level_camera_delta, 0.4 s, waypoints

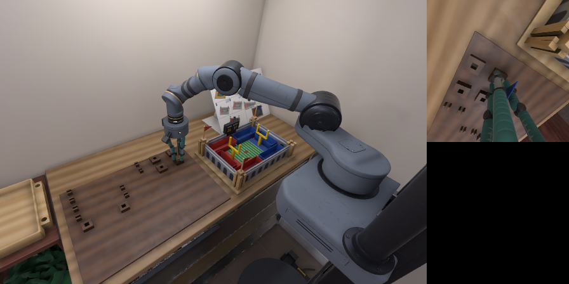R -119 674 713, 1 100 -1, 92 0 39, 25. Base. Camera 719, 4 63 78, 100 -6 0

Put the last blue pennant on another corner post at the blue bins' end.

R521387504500500500492 B500500500
